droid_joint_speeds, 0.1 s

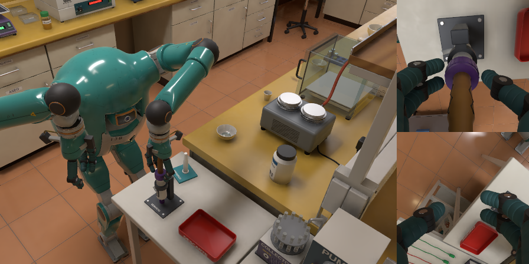R joints 146 89 -89 97 118 -108 -90, 461 -317 303, 0 1 -100, -66 75 0, 39, tips 0 -29 145, 12 27 147, -12 27 147. L joints 147 30 -100 82 -56 76 69, 472 -81 159, 0 -1 -100, 100 -8 0, 41, tips 0 30 146, 12 -28 147, -12 -29 147. Torso joints 378. Base. Camera 1100 -540 968, -55 54 -64, 68 73 3

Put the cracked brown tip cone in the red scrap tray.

[0.00, 0.01, 0.00, 0.01, 0.00, 0.00, 0.00, 0.68, 0.000, 0.000, 0.000, 0.000, 0.000, 0.000, 0.000, 0.000, 0.000, -0.08, 0.01, 0.14, 0.04, -0.17, 0.02, -2.09, 0.67, 0.000, 0.000, 0.000, 0.000, 0.000, 0.000, 0.000, 0.000, 0.000, 0.002, 0.000, 0.000, 0.00]
